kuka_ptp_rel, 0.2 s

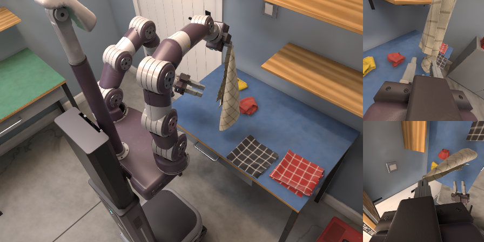R joints -14 -8 4 103 -10 38 96, 481 -105 1348, 69 7 -72, -70 -21 -68, 1. L joints 4 39 20 121 -66 -71 1, 452 25 1032, 45 -83 -33, -88 -48 1, 37. Torso joints 777. Base. Camera -303 -723 2066, 41 50 -76, 70 -71 -9

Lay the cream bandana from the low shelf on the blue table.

R: PTP_REL {A1 -0.98, A2 0.24, A3 0.16, A4 -0.25, A5 -3.20, A6 0.05, A7 4.51}
R: GRIP(0.0)
L: PTP_REL {A1 -3.58, A2 -2.26, A3 2.20, A4 3.46, A5 10.32, A6 -1.44, A7 -3.10}
L: GRIP(40.3)
